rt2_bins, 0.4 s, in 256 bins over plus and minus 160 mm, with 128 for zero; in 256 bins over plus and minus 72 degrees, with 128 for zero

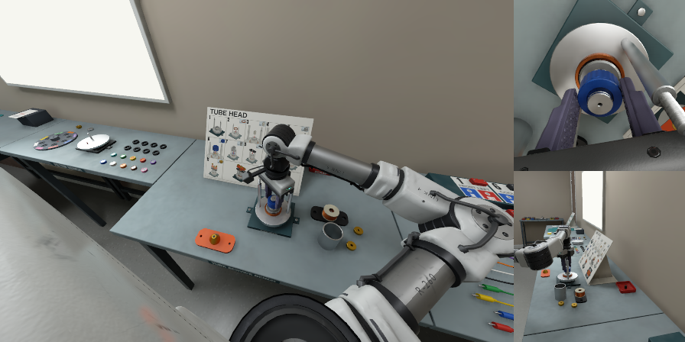R 576 158 97, 0 0 -100, 47 88 0, 41. Base. Camera 243 40 545, 65 35 -68, 47 -88 0

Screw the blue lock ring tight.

0 129 129 128 128 128 63 182 128 128 128
